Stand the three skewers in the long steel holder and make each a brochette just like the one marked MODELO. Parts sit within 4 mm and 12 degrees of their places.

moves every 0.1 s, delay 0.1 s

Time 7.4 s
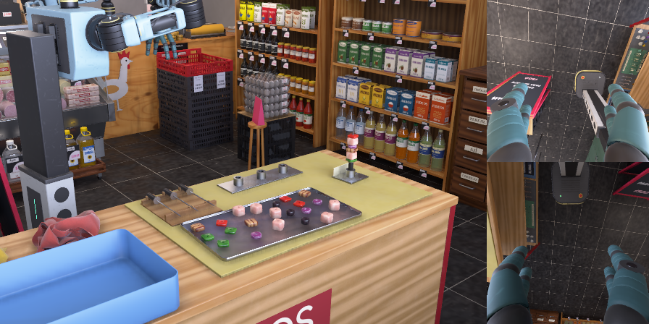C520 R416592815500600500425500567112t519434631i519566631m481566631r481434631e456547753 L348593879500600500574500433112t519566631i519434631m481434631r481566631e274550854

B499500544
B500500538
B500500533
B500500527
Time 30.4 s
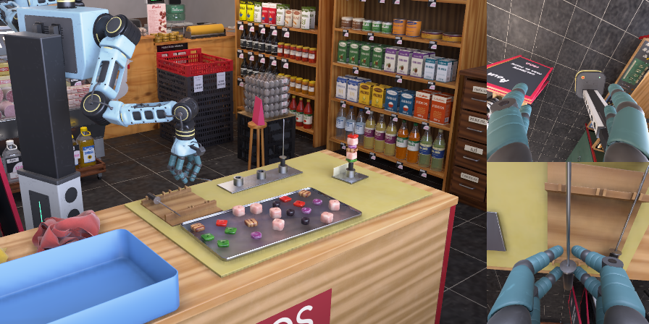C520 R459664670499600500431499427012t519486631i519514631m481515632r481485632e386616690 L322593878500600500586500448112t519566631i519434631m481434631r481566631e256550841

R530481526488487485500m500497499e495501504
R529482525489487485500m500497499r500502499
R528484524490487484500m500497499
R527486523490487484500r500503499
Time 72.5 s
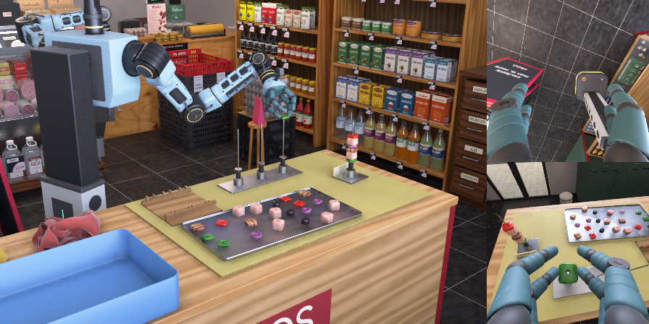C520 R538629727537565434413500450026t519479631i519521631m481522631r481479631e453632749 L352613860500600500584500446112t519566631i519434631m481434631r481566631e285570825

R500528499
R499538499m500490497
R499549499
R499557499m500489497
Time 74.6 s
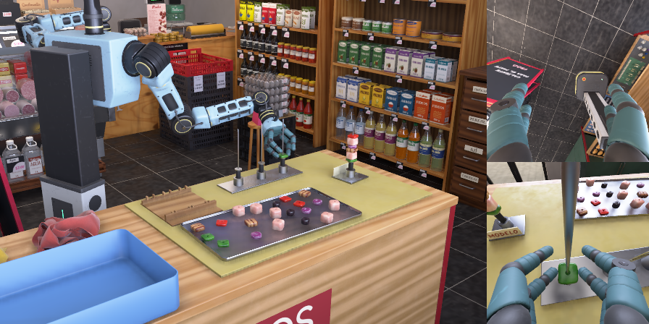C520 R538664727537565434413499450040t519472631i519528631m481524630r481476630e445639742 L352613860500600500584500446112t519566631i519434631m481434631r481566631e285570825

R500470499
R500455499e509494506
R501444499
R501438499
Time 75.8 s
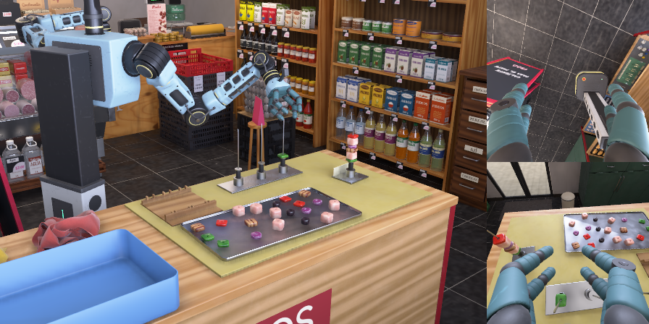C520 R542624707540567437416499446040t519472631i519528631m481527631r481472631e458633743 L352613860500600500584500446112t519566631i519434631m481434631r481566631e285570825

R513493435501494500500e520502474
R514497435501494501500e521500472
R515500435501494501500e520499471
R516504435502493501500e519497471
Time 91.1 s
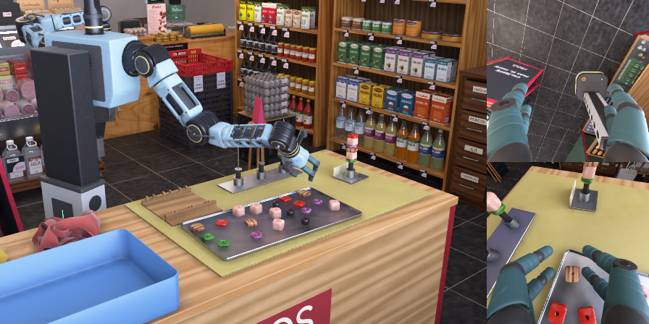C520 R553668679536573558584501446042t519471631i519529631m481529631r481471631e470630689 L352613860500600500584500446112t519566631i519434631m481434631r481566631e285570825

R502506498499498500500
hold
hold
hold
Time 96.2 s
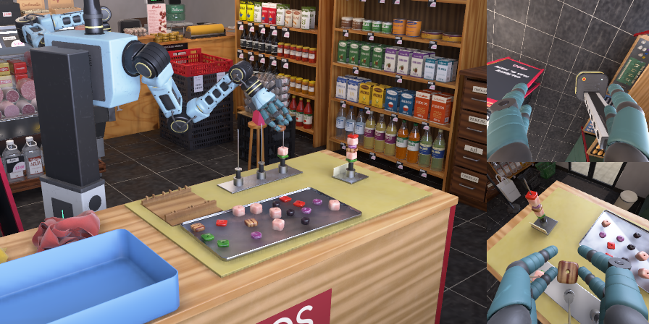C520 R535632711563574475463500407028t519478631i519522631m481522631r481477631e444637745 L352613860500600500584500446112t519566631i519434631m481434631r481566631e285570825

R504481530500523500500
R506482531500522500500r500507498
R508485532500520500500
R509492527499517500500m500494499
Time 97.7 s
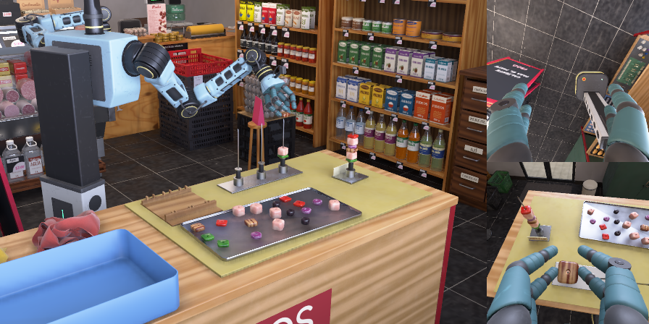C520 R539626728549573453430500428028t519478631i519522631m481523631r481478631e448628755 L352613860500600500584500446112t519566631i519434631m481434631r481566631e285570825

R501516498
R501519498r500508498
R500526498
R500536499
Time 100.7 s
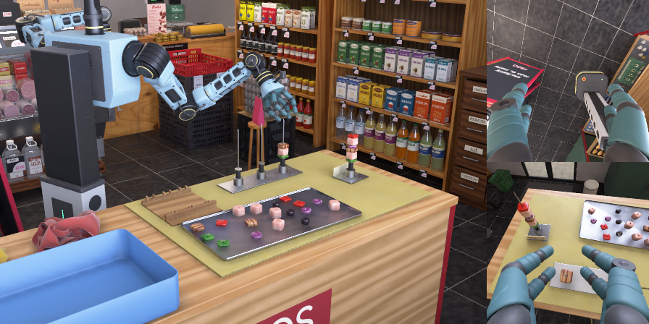C520 R538628724550573454433499426039t519472631i519527631m481527631r481473631e448630753 L352613860500600500584500446112t519566631i519434631m481434631r481566631e285570825

R498504446498486497500
R501517440497483496500e493525469
R504524439497481495500e491527462
R508529440497480494500
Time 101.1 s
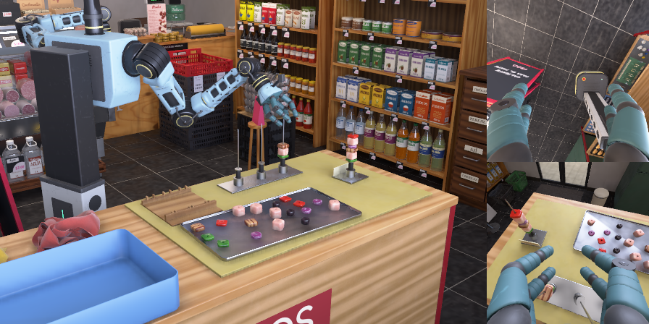C520 R539632705561569463448500414039t519472631i519528631m481527631r481473631e446638744 L352613860500600500584500446112t519566631i519434631m481434631r481566631e285570825

R510532442497479494500
R513535444497478493500
R516536447498478493500
R519538448499478493500
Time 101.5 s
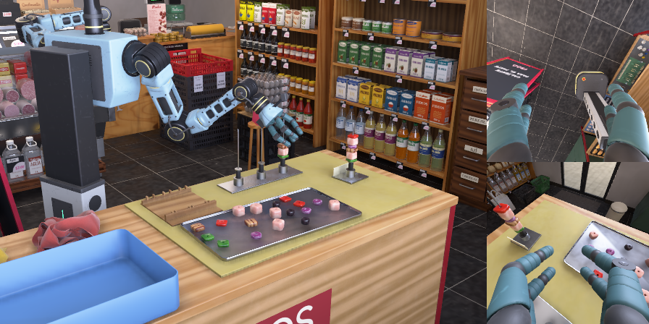C520 R544643686574563478472499404039t519472631i519528631m481527631r481472631e444645728 L352613860500600500584500446112t519566631i519434631m481434631r481566631e285570825

R522539450499478493500
R525540451500479494500
R527541454500481494500
R528541457501483495500
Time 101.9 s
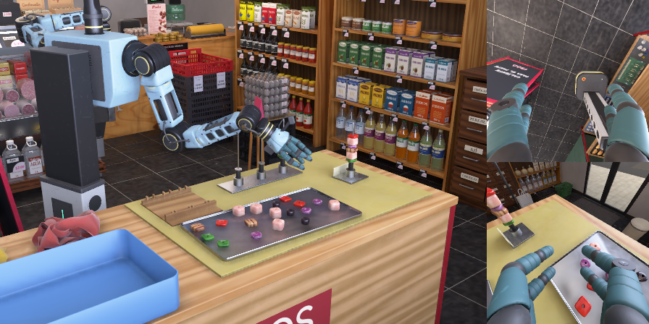C520 R553657670582558498498500400039t519472631i519528631m481527631r481472631e446647709 L352613860500600500584500446112t519566631i519434631m481434631r481566631e285570825

R526539464501486495500
R520532474501490497500
R512524484500494498500
R506515493
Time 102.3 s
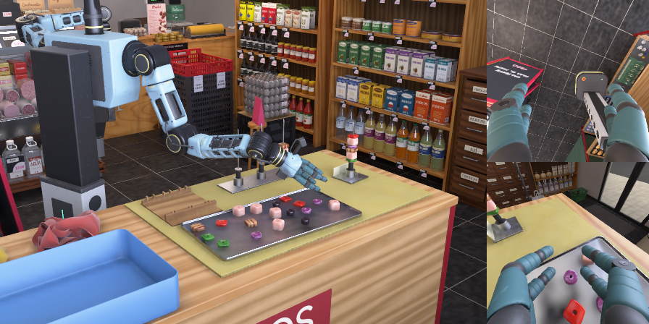C520 R562668660584554510512500401039t519472631i519528631m481527631r481472631e451644696 L352613860500600500584500446112t519566631i519434631m481434631r481566631e285570825

R502508497
hold
hold
hold
hold
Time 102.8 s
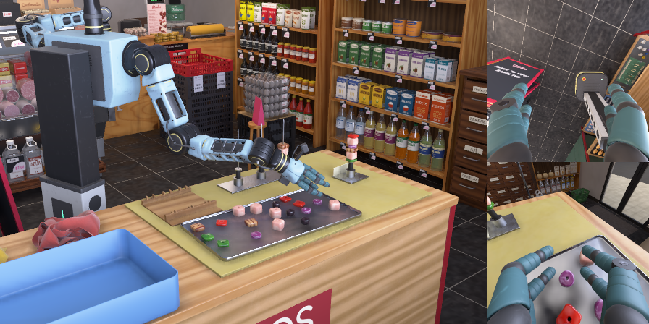C520 R562670659584554511513500401039t519472631i519528631m481527631r481472631e452644695 L352613860500600500584500446112t519566631i519434631m481434631r481566631e285570825

hold
R499500501
hold
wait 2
R499505500
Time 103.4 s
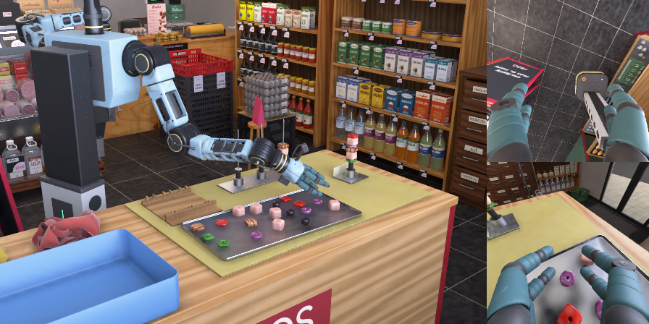C520 R562670660584554510513500401039t519472631i519528631m481527631r481472631e452644695 L352613860500600500584500446112t519566631i519434631m481434631r481566631e285570825

R499511501
R499518501
R499522501
R499519500
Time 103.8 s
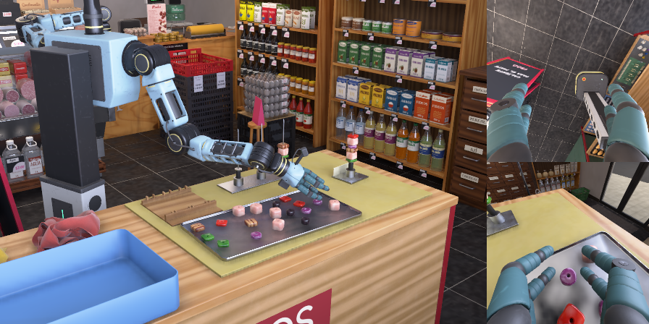C520 R562675660584554511513500401039t519472631i519528631m481527631r481472631e452644696 L352613860500600500584500446112t519566631i519434631m481434631r481566631e285570825

R499515499
R499508499
hold
hold
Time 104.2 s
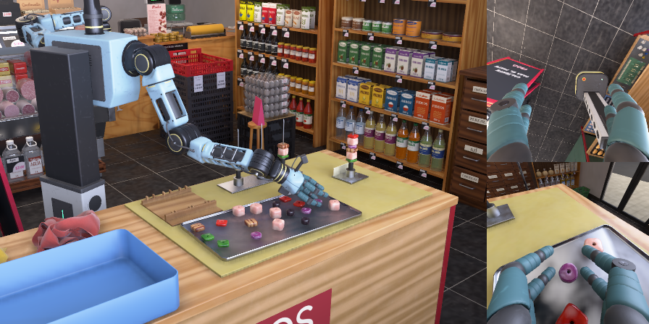C520 R562679660584554511513500401039t519472631i519528631m481527631r481472631e452644696 L352613860500600500584500446112t519566631i519434631m481434631r481566631e285570825

Rt500505500i500495500m500495500r500505500
hold
Rt500505500i500495500r500505500
R499501499t500502500i500498500m500499500r500503500
Rt500504499i500494499m500495499r500506499
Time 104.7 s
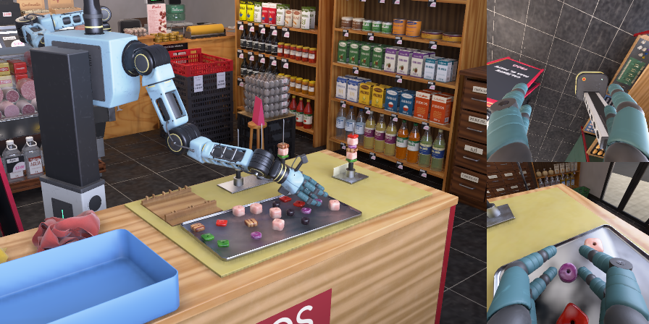C520 R562679660584554511513500401029t519477631i519523631m481523631r481476631e452644696 L352613860500600500584500446112t519566631i519434631m481434631r481566631e285570825

Rt500506499i500491498m500491498r500510498
Rt500505499
Rt500504499i500494498m500492498r500510497
R500499499t500497501i500504502m500500501r500502500
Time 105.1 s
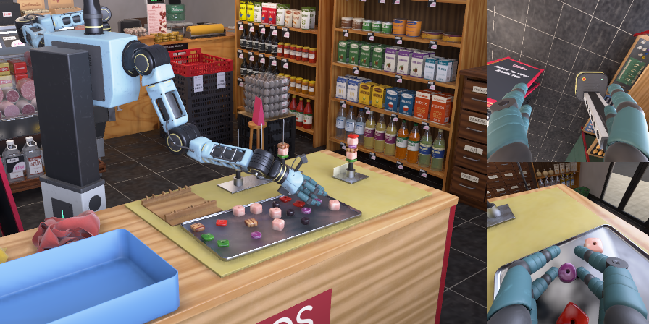C520 R562679660584554511513500401016t519483630i519515629m481520631r481478631e452644696 L352613860500600500584500446112t519566631i519434631m481434631r481566631e285570825

R500491499i500506502r500502500
R500481499t500497501r500503500
R499464500m500498500
R498451502
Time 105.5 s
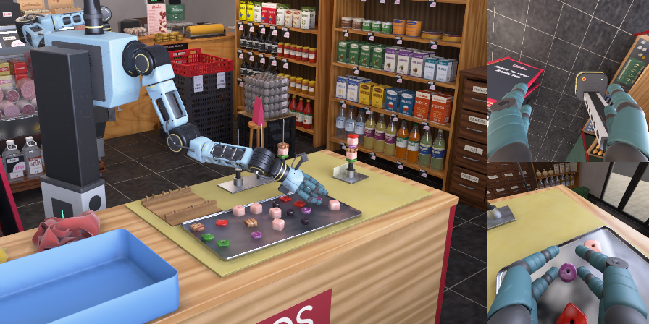C520 R562675660584554511513500401023t519480631i519519631m481522632r481479631e452644696 L352613860500600500584500446112t519566631i519434631m481434631r481566631e285570825

R497442506501502500500m500497499
R495439510501505500500r500503499
R492440517501507500500m500496499
R489443523500508499500m500496499
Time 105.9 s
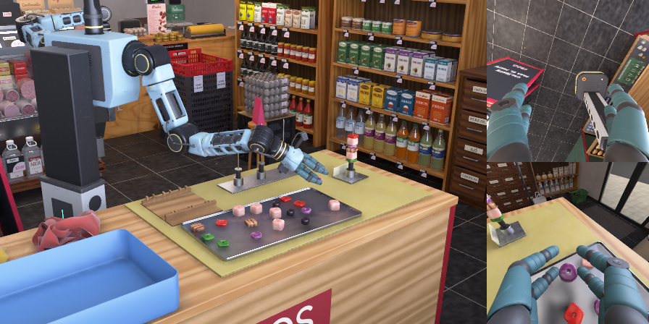C520 R561656663584554508509500400024t519480631i519520631m481522632r481479631e452644698 L352613860500600500584500446112t519566631i519434631m481434631r481566631e285570825

R487448531500509499500r500503499
R484453538500509499500m500495498
R482460546500510500500r500504499
R481466551500510500500
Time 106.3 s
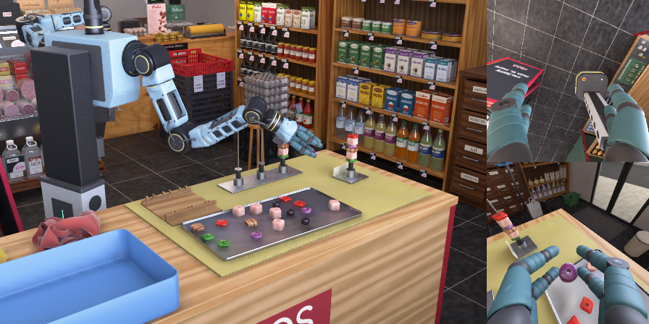C520 R556638674584553498498500400024t519480631i519520631m481521631r481479631e450646707 L352613860500600500584500446112t519566631i519434631m481434631r481566631e285570825

R480473554500510500500m500495499
R480478557501510500500e487501538
R481483559501510500500
R481487560501509500500r500505499
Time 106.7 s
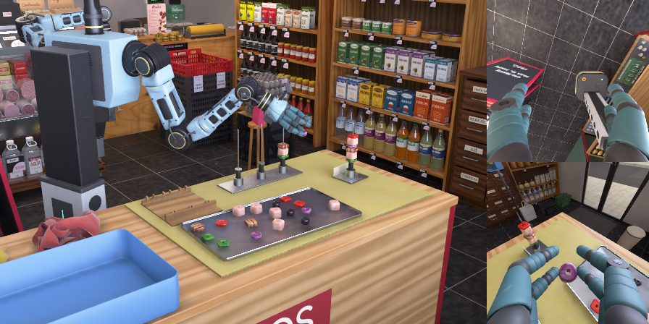C520 R549629692583554488485500401024t519480631i519520631m481521631r481479631e446646721 L352613860500600500584500446112t519566631i519434631m481434631r481566631e285570825

R482490560500509500500m500494499
R482492561500508500500
R484494559500506500500e480493532
R485496555500504500500m500494498e482494525
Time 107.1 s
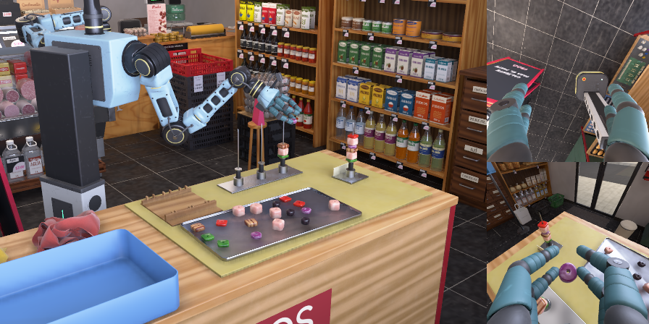C520 R542625713582554479475500403024t519480631i519520631m481521631r481479631e439644734 L352613860500600500584500446112t519566631i519434631m481434631r481566631e285570825

R489499543e488498510
R493502529500501500500r500506499e494502498
R497503515m500494498e498503493
R499502506
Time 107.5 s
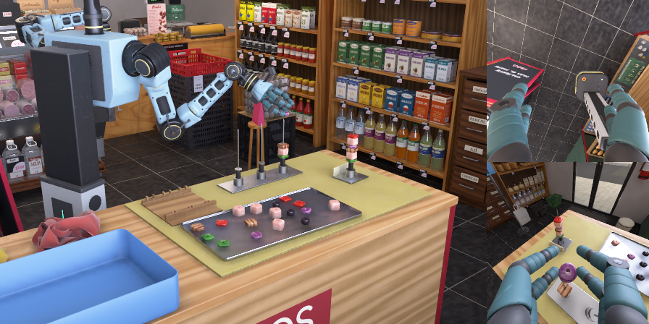C520 R538625728581553476472500404024t519480631i519520631m481520631r481479631e435644735 L352613860500600500584500446112t519566631i519434631m481434631r481566631e285570825

hold
Rr500507498
hold
hold
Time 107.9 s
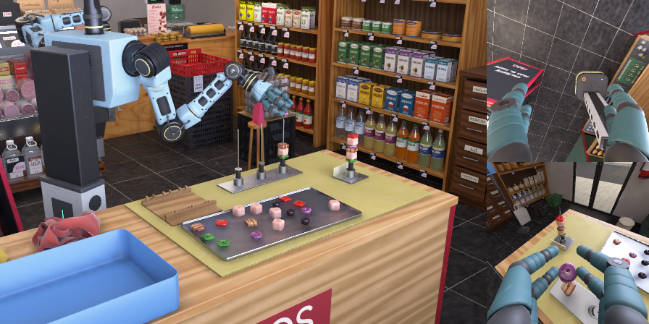C520 R538625729581554476472500404024t519480631i519520631m481520631r481479632e435644735 L352613860500600500584500446112t519566631i519434631m481434631r481566631e285570825

hold
Rm500493498
Rr500507498
R500500498
R500500497
hold
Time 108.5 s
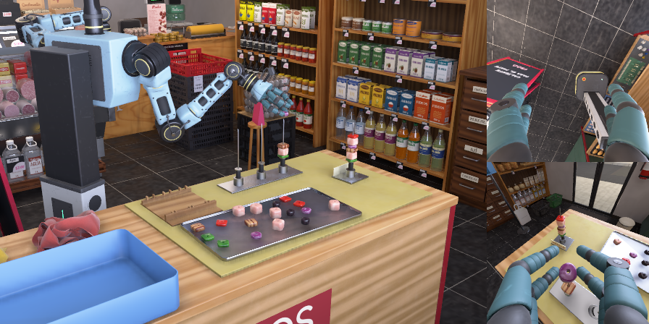C520 R538625729581554476472500404024t519480631i519520631m481521631r481479631e435644735 L352613860500600500584500446112t519566631i519434631m481434631r481566631e285570825

hold
hold
R500506499
R500512499r500508498
R500517499m500492498
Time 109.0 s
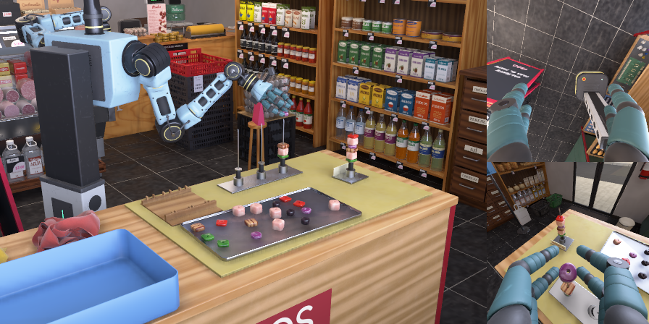C520 R538626729581554476472500404024t519480631i519520631m481521631r481479631e434645735 L352613860500600500584500446112t519566631i519434631m481434631r481566631e285570825

R500520499e490504492
R500529499e489508480
R500538499r500508497e486509474
R500546499e483508476
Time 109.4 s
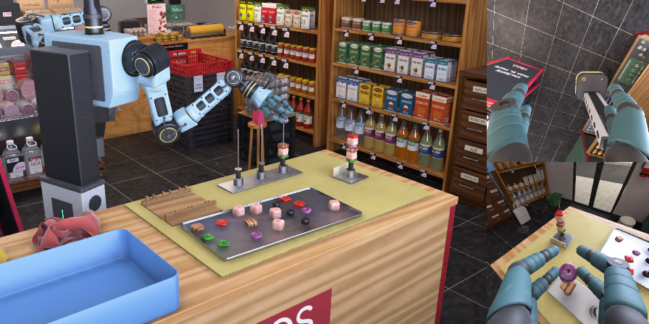C520 R538635729581553476472500404024t519480631i519520631m481521631r481480631e430647729 L352613860500600500584500446112t519566631i519434631m481434631r481566631e285570825

R500547499501500500500e484506476
R499540499e490505476
R499528499r500507498e494504481
R500515499m500491497
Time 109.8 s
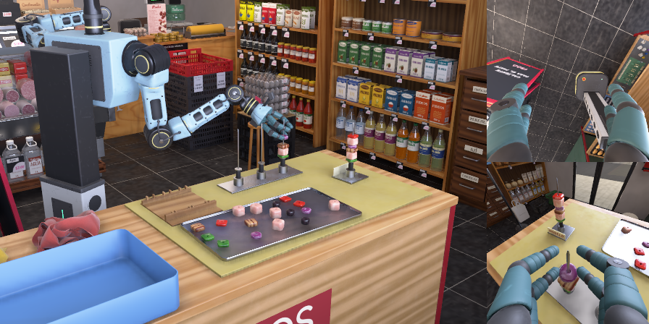C520 R538650729581553476471500404024t519480631i519520631m481521631r481480631e426649721 L352613860500600500584500446112t519566631i519434631m481434631r481566631e285570825

R500506499
hold
hold
hold
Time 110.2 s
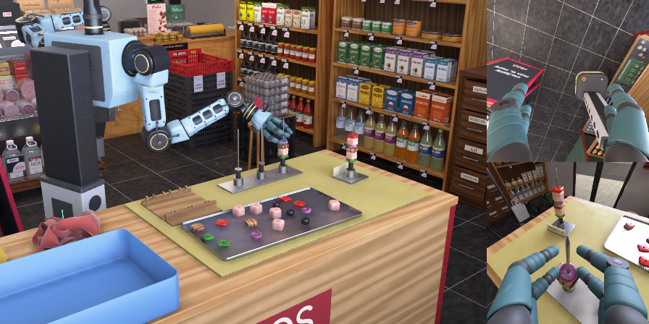C520 R538652729581553476472500404024t519480631i519520631m481520631r481480631e426649720 L352613860500600500584500446112t519566631i519434631m481434631r481566631e285570825

Rt500492500i500507500m500499498r500499499
Ri500508500m500501498r500497499
Rm500502499r500496499
Rm500503500r500496500
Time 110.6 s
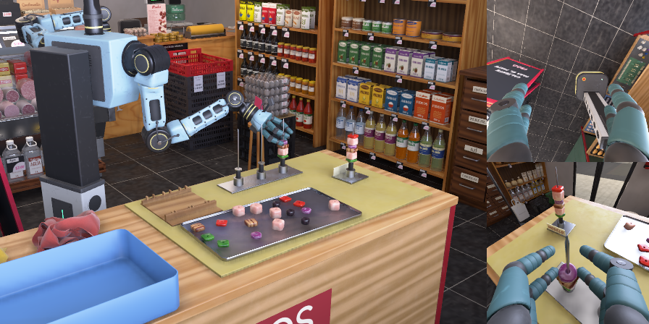C520 R538652729581554476472500404038t519473631i519527631m481522630r481477630e426649720 L352613860500600500584500446112t519566631i519434631m481434631r481566631e285570825

Rm500504500r500496501
Rm500504501r500496501
R500498498m500504501
R500490498m500503501
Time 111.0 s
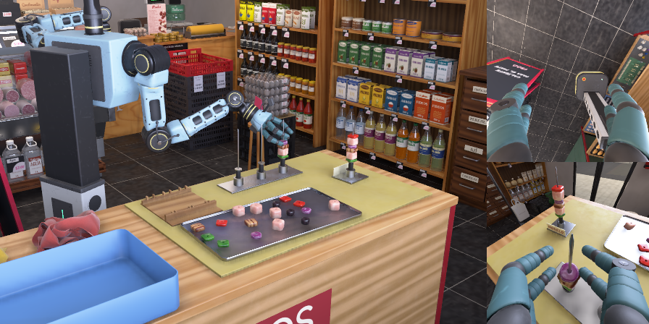C520 R538652729581554476472500404040t519472631i519528631m481526630r481473631e426649720 L352613860500600500584500446112t519566631i519434631m481434631r481566631e285570825

R500478499499500500500
R501462499
R501451499e523497511
R501447496e528496511
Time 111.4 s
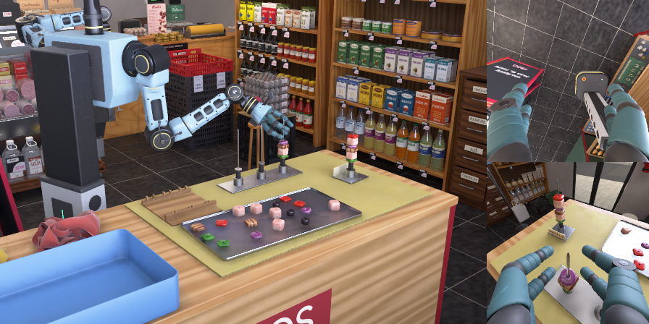C520 R539641729581554476472499404040t519472631i519528631m481527631r481472631e430649723 L352613860500600500584500446112t519566631i519434631m481434631r481566631e285570825

R502450491e529495509
R506460479500499500500
R510472465501498501500
R515485452501496501500
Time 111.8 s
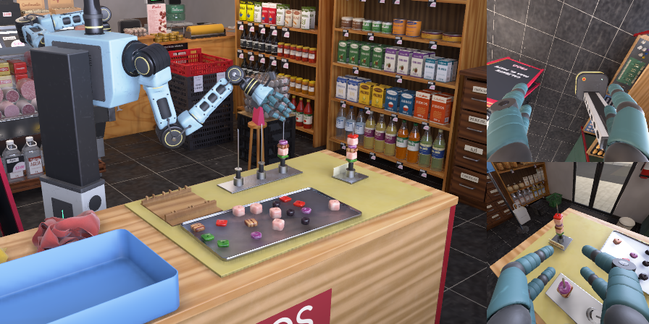C520 R540627723581554477473499404040t519472631i519528631m481527631r481472631e440647724 L352613860500600500584500446112t519566631i519434631m481434631r481566631e285570825

R518495444501494501500
R521504440500492502500e517500470
R522511440500491502500e515500466
R522517441500490503500e513499464
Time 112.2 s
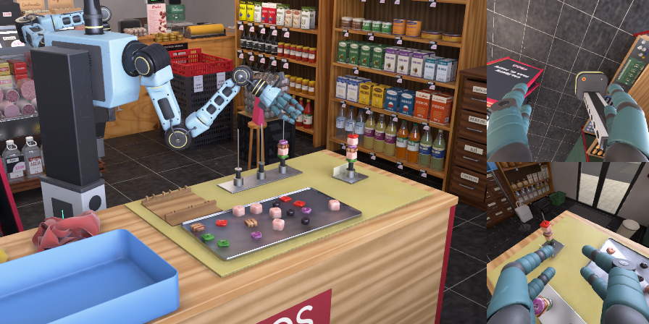C520 R548627704581556484482499402040t519472631i519528631m481527631r481472631e446647715 L352613860500600500584500446112t519566631i519434631m481434631r481566631e285570825

R522521443501489503500e512497465
R522525444501489503500e511495466
R522528446501489503500e511494466
R523531448500489503500
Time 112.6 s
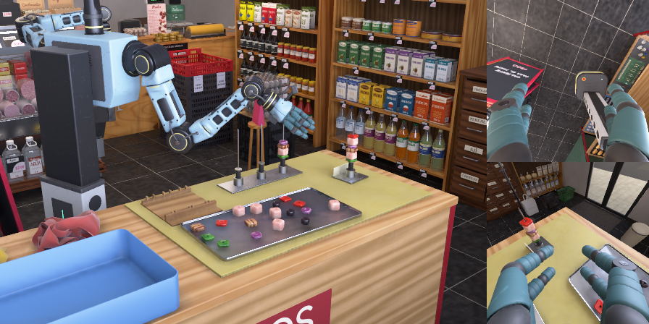C520 R556635685580560496495500400040t519472631i519528631m481527631r481472631e451645703 L352613860500600500584500446112t519566631i519434631m481434631r481566631e285570825

R523533449500489503500
R523536450500489503500
R523538452500489503500
R522540454499490503500
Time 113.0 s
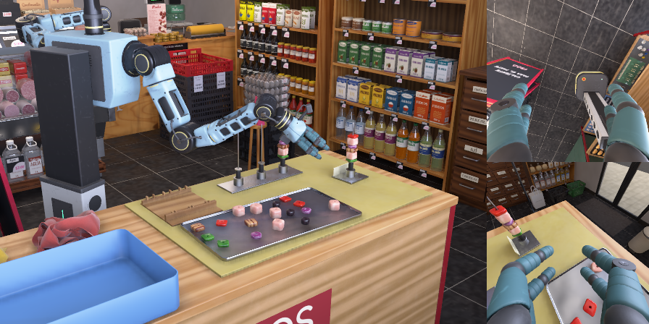C520 R565647668578562507509500400040t519472631i519528631m481527631r481472631e457641692 L352613860500600500584500446112t519566631i519434631m481434631r481566631e285570825

R522541457499492502500
R521542460499494502500
R518541465499495502500
R512534474
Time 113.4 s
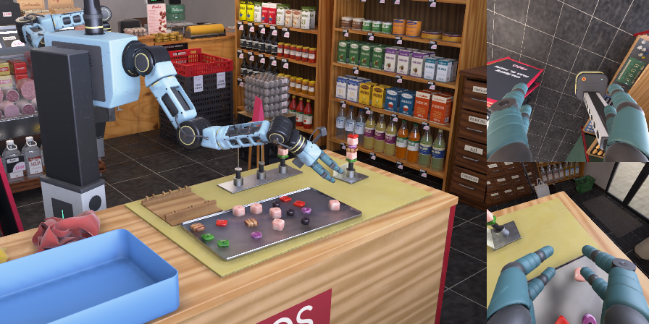C520 R573661655575564514519500402040t519472631i519528631m481527631r481472631e465633683 L352613860500600500584500446112t519566631i519434631m481434631r481566631e285570825

R507526484
R502516492
R500508497
hold
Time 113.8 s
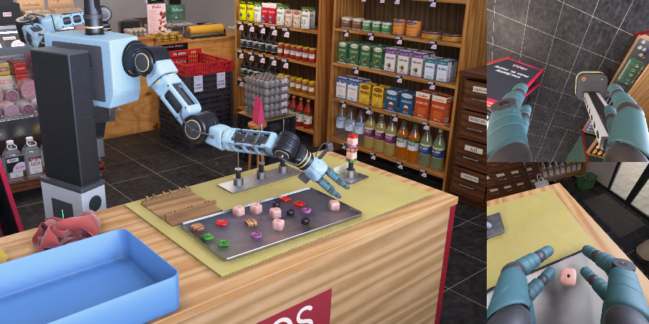C520 R575668651575565515520500402040t519472631i519528631m481527631r481472631e468629681 L352613860500600500584500446112t519566631i519434631m481434631r481566631e285570825

hold
R499500499
hold
R499501499
R499505500500501500500
R498511500500502500500
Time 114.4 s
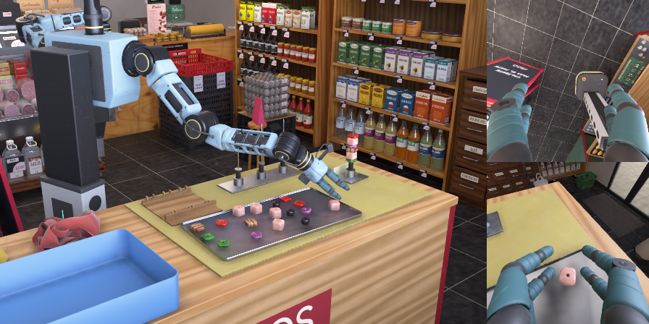C520 R575668650575565514519500402040t519472631i519528631m481527631r481472631e468629681 L352613860500600500584500446112t519566631i519434631m481434631r481566631e285570825

R498517500501502500500
R498520499
R499518499500501500500
R499513499
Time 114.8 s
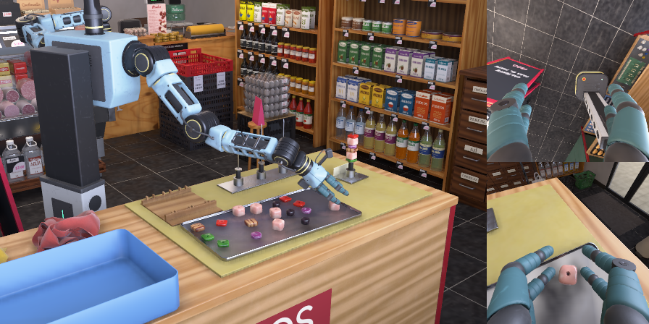C520 R575674650575565514517500402040t519472631i519528631m481527631r481472631e469629682 L352613860500600500584500446112t519566631i519434631m481434631r481566631e285570825

R499507500
hold
hold
hold
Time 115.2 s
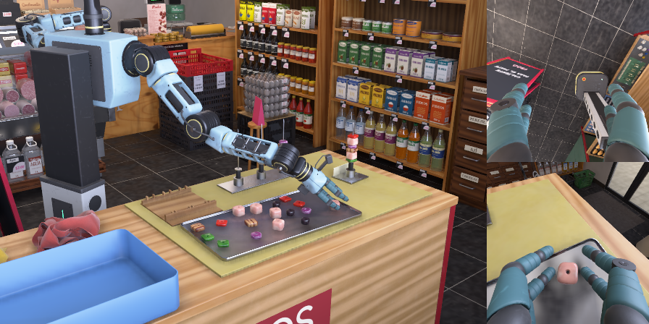C520 R575677651575565513517500401040t519472631i519528631m481527631r481472631e469629682 L352613860500600500584500446112t519566631i519434631m481434631r481566631e285570825

hold
hold
R498499500
hold
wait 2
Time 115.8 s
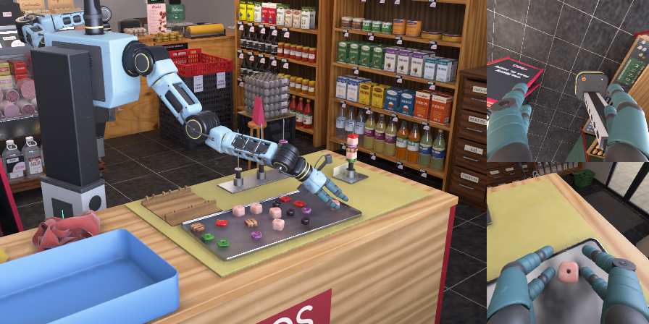C520 R575677651575565513517500401040t519472631i519528631m481527631r481472631e469629682 L352613860500600500584500446112t519566631i519434631m481434631r481566631e285570825

Rt500505500i500495500m500496500r500505500
hold
Rt500505500i500495500m500496500
Rt500501500i500498500m500499500r500501500
Rt500504499i500493498m500494499r500506499
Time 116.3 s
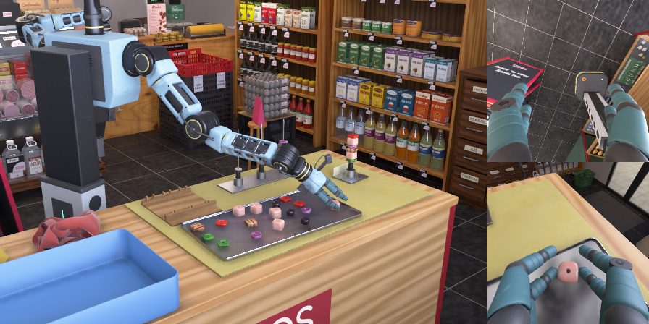C520 R575677651575565513517500401029t519477631i519523631m481524631r481477631e469629682 L352613860500600500584500446112t519566631i519434631m481434631r481566631e285570825

Rt500505499i500491498m500492498r500508498
Rt500505499i500492498m500492498r500509498
Rt500503499m500492498
R499496500t500497501i500505502m500499501r500501501
